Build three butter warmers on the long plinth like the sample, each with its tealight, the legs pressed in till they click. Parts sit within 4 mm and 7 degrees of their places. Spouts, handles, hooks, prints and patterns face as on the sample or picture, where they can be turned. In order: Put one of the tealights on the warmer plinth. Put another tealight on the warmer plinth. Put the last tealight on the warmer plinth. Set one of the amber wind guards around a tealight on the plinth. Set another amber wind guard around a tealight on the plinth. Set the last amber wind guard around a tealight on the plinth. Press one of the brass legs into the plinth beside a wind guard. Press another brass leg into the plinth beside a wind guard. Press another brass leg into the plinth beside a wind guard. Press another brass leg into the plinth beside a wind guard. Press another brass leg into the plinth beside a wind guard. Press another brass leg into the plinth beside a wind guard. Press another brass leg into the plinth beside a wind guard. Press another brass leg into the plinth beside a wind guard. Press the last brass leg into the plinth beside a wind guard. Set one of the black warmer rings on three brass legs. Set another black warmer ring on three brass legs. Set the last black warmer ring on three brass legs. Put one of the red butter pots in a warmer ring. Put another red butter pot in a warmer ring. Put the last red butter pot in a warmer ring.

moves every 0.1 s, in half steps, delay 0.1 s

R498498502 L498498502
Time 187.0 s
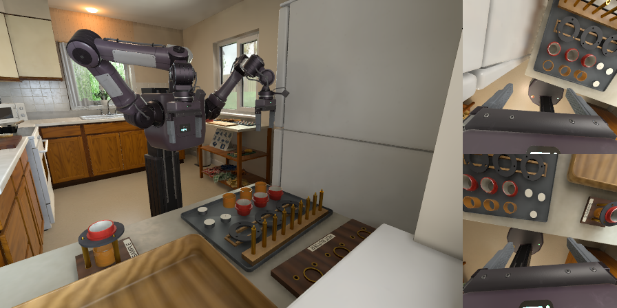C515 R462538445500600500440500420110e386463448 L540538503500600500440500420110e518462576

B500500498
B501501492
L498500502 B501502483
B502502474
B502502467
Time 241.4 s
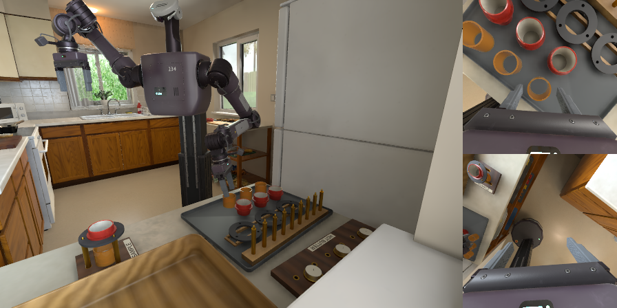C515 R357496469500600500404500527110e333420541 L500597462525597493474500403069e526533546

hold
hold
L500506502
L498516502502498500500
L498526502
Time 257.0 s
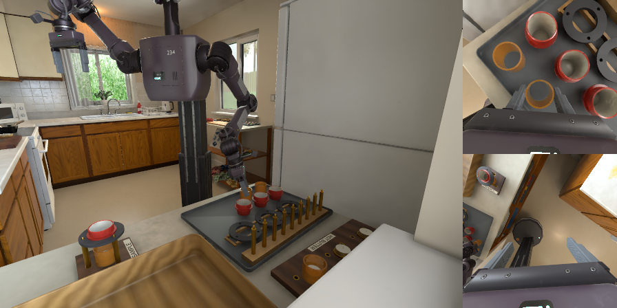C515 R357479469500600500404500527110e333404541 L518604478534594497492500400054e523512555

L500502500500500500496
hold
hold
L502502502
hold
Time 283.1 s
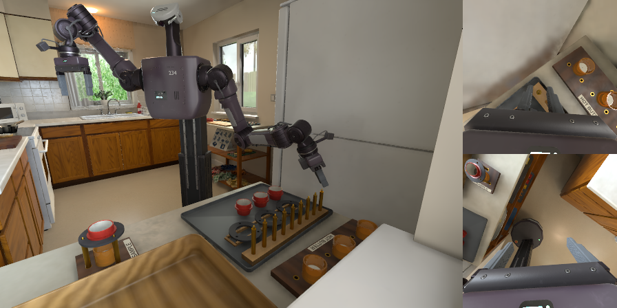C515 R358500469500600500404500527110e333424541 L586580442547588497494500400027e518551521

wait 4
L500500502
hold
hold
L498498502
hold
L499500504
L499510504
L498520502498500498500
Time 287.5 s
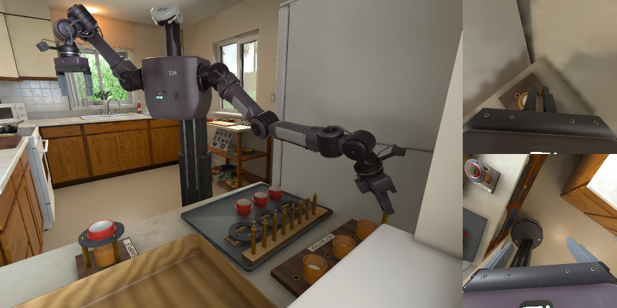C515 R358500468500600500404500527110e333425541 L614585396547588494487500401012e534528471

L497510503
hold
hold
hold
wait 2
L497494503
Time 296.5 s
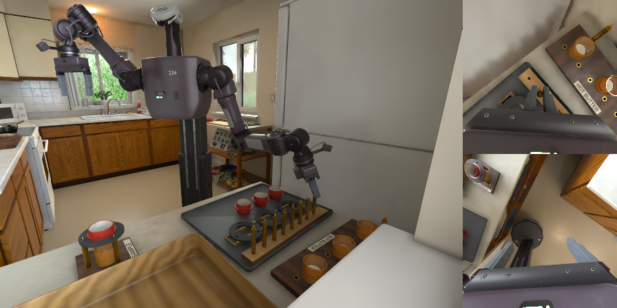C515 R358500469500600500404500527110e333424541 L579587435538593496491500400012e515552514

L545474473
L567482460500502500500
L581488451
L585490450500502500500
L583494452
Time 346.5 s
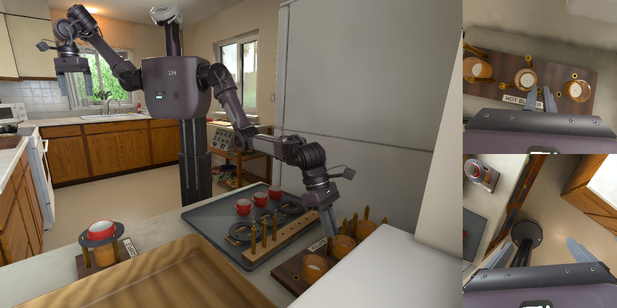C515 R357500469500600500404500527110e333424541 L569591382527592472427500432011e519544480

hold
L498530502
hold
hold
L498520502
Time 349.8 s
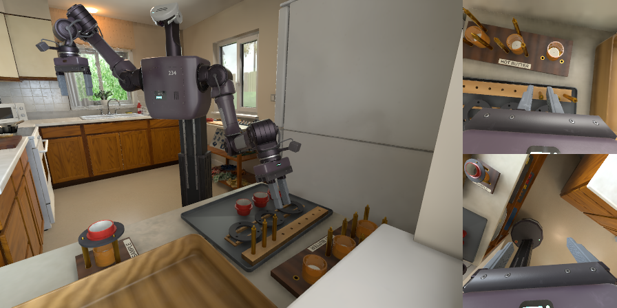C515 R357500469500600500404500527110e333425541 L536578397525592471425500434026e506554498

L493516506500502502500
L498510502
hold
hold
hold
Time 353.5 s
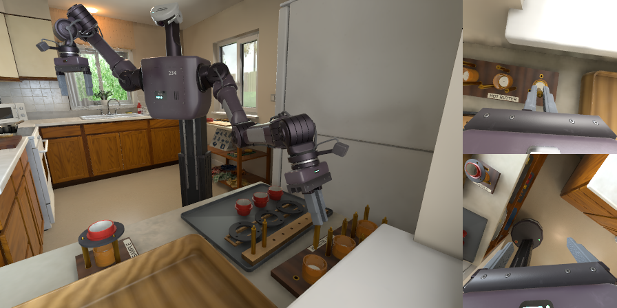C515 R358500468500600500404500527110e333425542 L554571362523593471423500436011e516533462

L518532469
L513546476
L507552486
L503552495
L498540502
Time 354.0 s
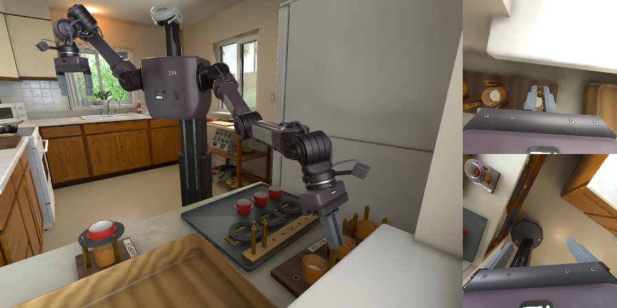C515 R358500468500600500404500527110e333425542 L559582354523593471423500436011e518526456

L497522505
hold
hold
hold
L498498502
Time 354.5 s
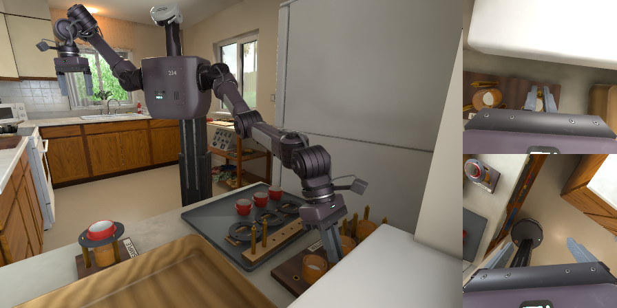C515 R358500469500600500404500527110e333425542 L559587354524593471423500436011e518526456

hold
hold
L497496505
hold
hold
hold
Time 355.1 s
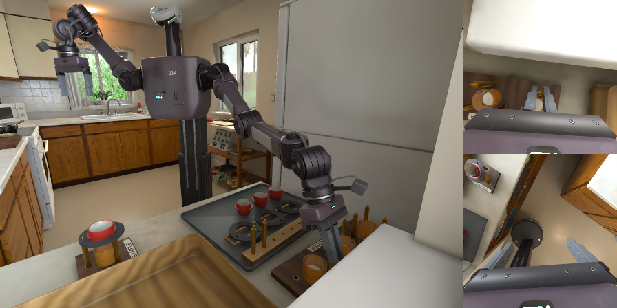C515 R358500469500600500404500527110e333425542 L559587354524593471423500436011e518526456

hold
hold
L497494505
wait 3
L497502505
L497508505502500498500
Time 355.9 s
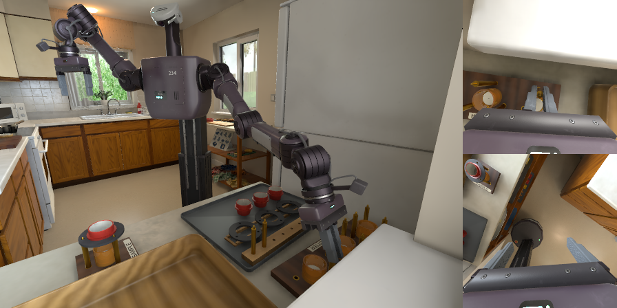C515 R358500469500600500404500527110e333425542 L559587354524593471423499436011e517526456

L497514505
L499512504
L499512504
L499508504
L499502504
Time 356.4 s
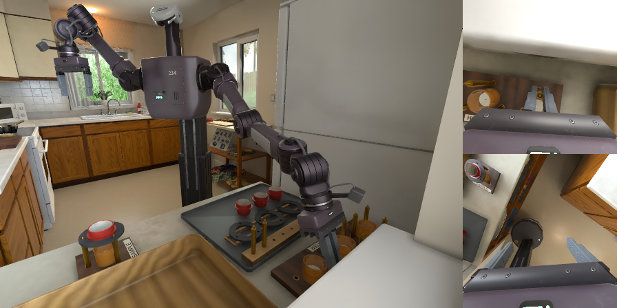C515 R358500469500600500404500527110e333425542 L558591354524593472423501436011e517525455

hold
hold
hold
L499510504
L499518504
L499524504
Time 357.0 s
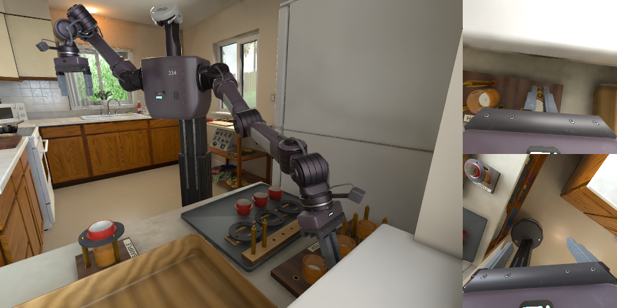C515 R357500469500600500404500527110e333425541 L559591354525593471423501436011e517524455

L499530504
L499532504
L499530504502502502500
hold
hold
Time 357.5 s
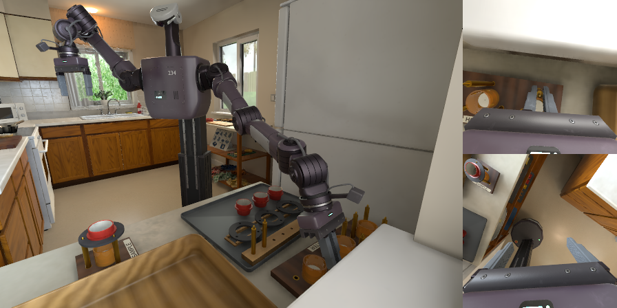C515 R357500469500600500404500527110e333424541 L559592354525592470423500436011e517523454

L497520505
L497510505
L497502505
L497494505
L497492505
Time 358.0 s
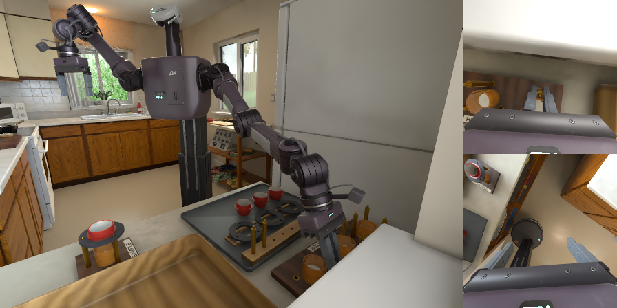C515 R358500468500600500404500527110e333425541 L559592354525593471423501436011e517525455

hold
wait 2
L497494505
L497496505500500500515
hold
hold
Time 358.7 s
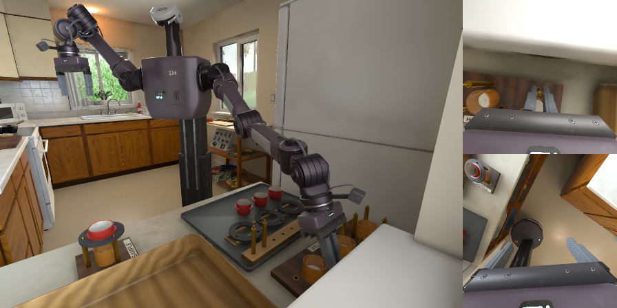C515 R358499469500600500404500527110e333425542 L559592354524593471423501437011e517525456

L497498505
L497498505
L499488504
L497476507
L489466513
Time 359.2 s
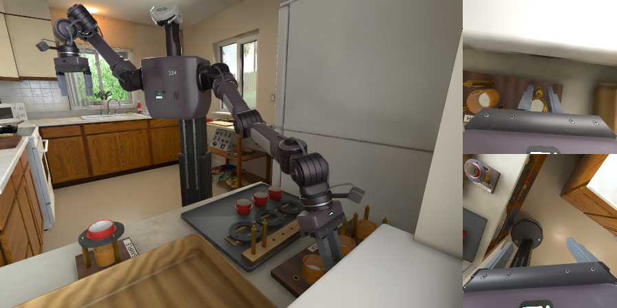C515 R358500468500600500404500527110e333425542 L559590354524593471423501437026e517526456

L478460521
L464460539500502500500
L451464554
L439472567500502500500
L435478572500504500500
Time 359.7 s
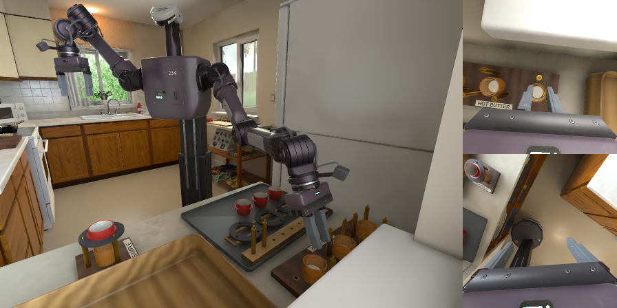C515 R358500469500600500404500527110e333425542 L551581362524593471422500437026e515537466

L432484577500504502500
L431488575500504502500
L434492571
L441496565502502500500
L452504552
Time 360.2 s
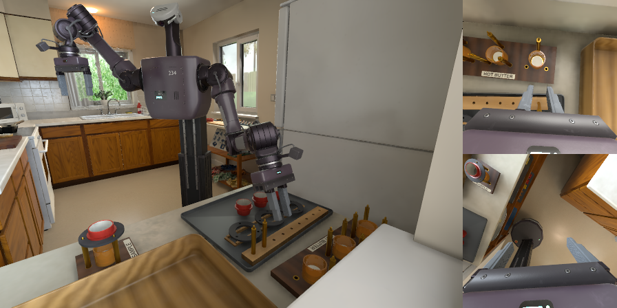C515 R358500469500600500404500527110e333425541 L532577384523593470420500440026e507552488

L465512535500502500500
L482516519
L494516508
L498510502
hold
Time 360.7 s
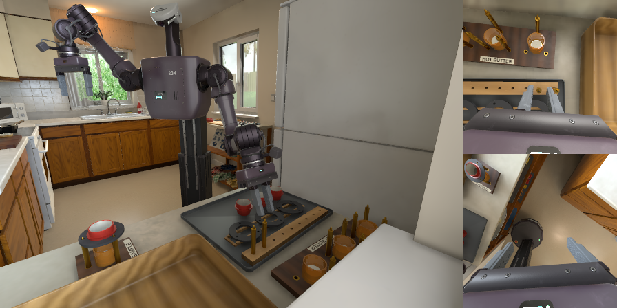C515 R358500469500600500404500527110e333425541 L525580390523593470419500441026e506554494

hold
hold
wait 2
L502500502
hold
L502498502
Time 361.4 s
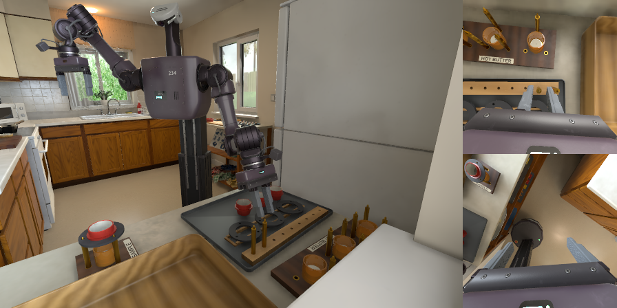C515 R358500469500600500404500527110e333425541 L526581390523593470419500441026e506554494

hold
hold
L500508502
L500520502
L500534502
L500540502500500500473
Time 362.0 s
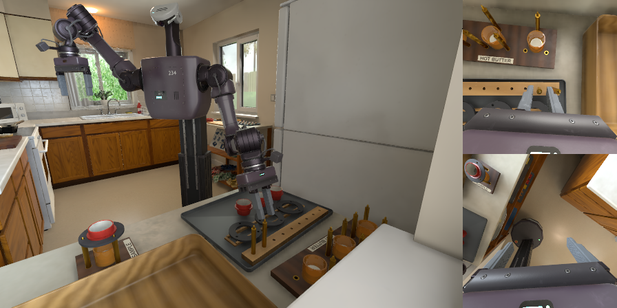C515 R357500469500600500404500527110e333425541 L526583390523593470419500441026e506554495

L498534502
L498520502
L500508502
hold
hold
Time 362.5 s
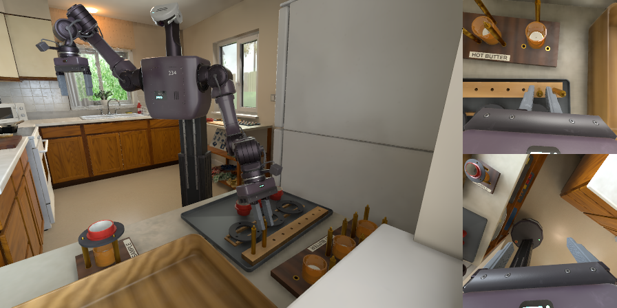C515 R358500469500600500404500527110e333425541 L526591390523593470420500441012e507554496

hold
hold
hold
L498486502
L502472500
L513464495
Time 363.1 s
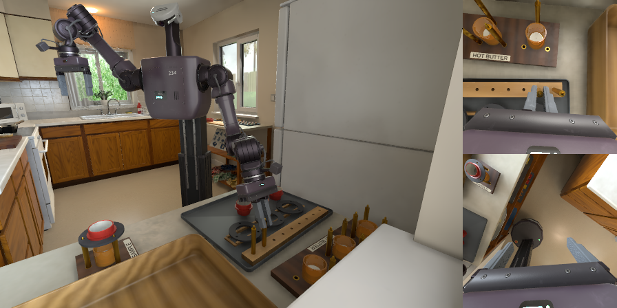C515 R358500469500600500404500527110e333425541 L526589390523593470419500441012e507554496

L530460487
L555460471
L577464460500498500500
L584472456
L582480456500498498500
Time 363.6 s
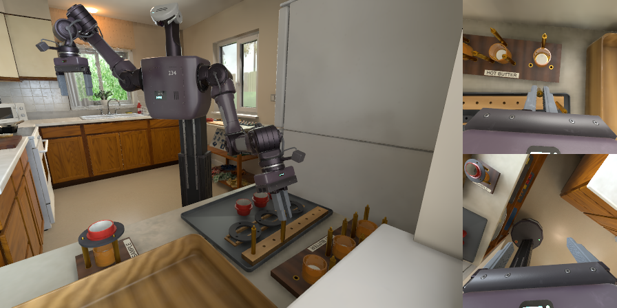C515 R358500469500600500404500527110e333425541 L542579381522593470420500440012e509549483

L570492464e537466455
L555506473500498498500
L539524483
L522536491
L510534498
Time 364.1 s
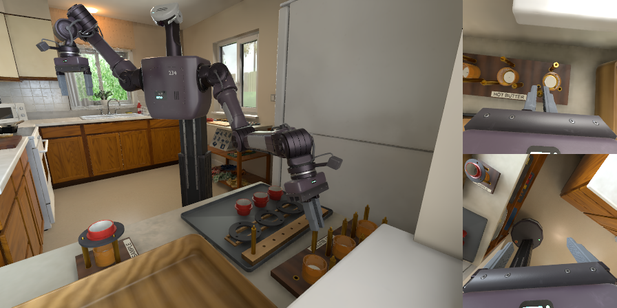C515 R358500469500600500404500527110e333425541 L556583373524593471421501439012e516543475

L502522500
L498510502
hold
hold
L498496502
hold
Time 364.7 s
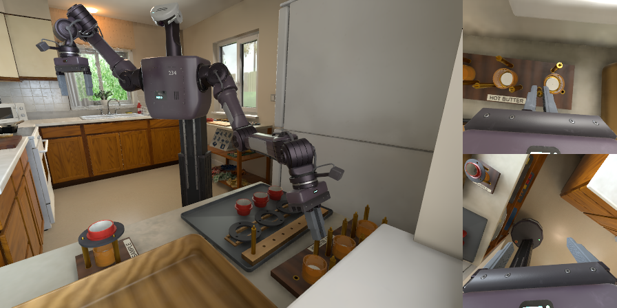C515 R358500469500600500404500527110e333425541 L557587373524593471421501439012e516543475

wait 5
L497496503
hold
hold
hold
L498504502
L498510502
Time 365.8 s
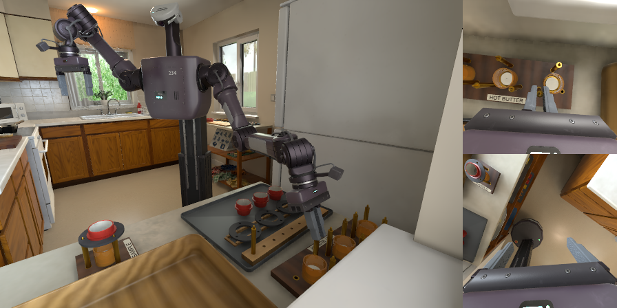C515 R358500469500600500404500527110e333425541 L556587373524593471421501439012e516543475

L498512502
L498512502
L498512502
L498510502
L498504502
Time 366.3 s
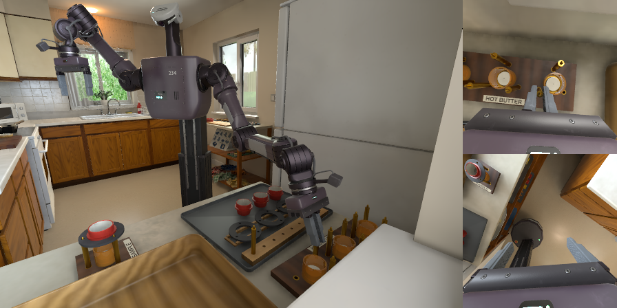C515 R358500469500600500404500527110e333425541 L556591373524593471421501439012e516543475

hold
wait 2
L498510502
L500518502
L500524502
L500530502
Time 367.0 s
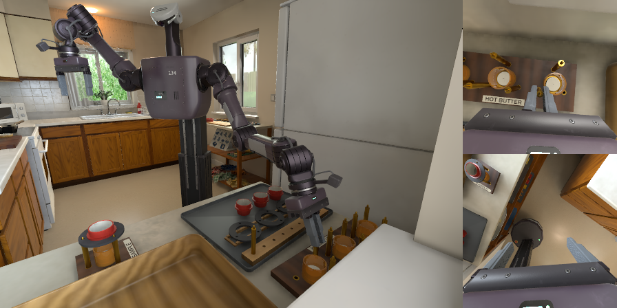C515 R357500469500600500404500527110e333424541 L556591373524592470421501439012e517542475

L498530502
L498530502502500502500
hold
hold
L498520502
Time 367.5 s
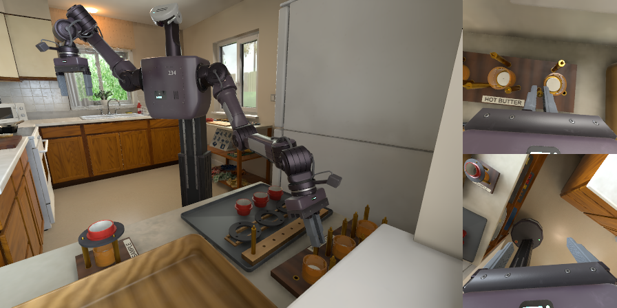C515 R357500469500600500404500527110e333424541 L556592373525592470421501439012e517542475

L498512502
L498502502
L497494503
L497492503
hold
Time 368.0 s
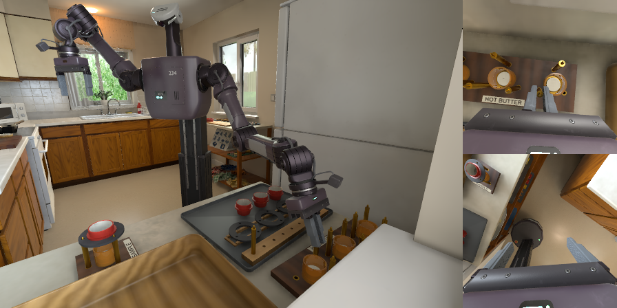C515 R358500468500600500404500527110e333425541 L557592373524593470421501439012e516543475

hold
L497494503
L497498503500500500515
hold
hold
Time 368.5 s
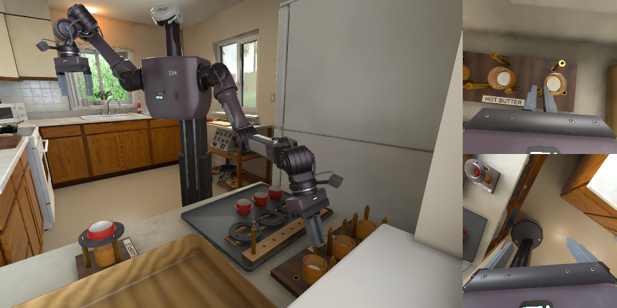C515 R358499469500600500404500527110e333425541 L557592373524593470421501439012e516543475

hold
L498496502
L500488502
L498476502
L493462504
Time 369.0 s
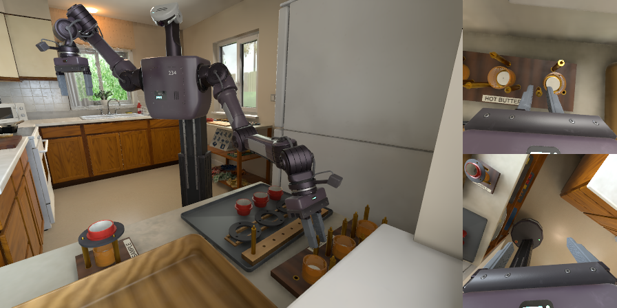C515 R358500469500600500404500527110e333425541 L556590373524593471421501439027e516543475

L483454508500498500500
L470454511502496502500
L454460515503494503500
L440468516503490503500
L429478520505486505500
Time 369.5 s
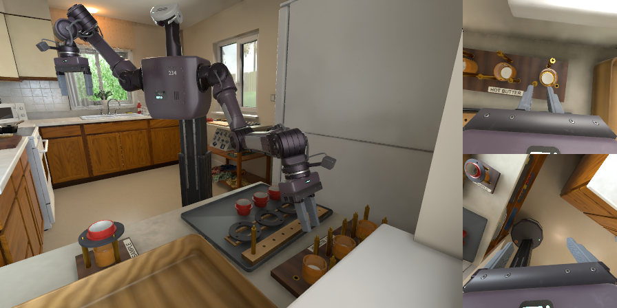C515 R358500469500600500404500527110e333425541 L550580375523593472423500437027e513544476

L417486523506482507500
L409492525506480509500
L414496526506482507500
L421502522505486505500
L440510518505490505500
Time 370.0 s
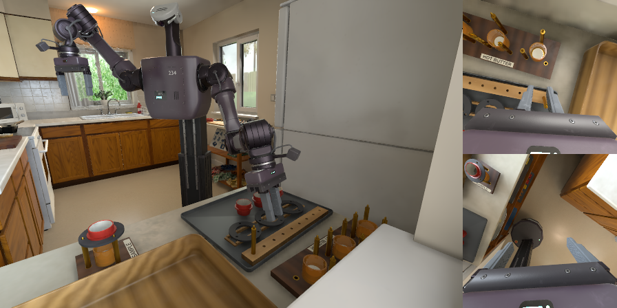C515 R357500469500600500404500527110e333425541 L525576381522596481435500424027e506548479

L458514512
L479516507500498502500
L495514503
L498508502
L500502502
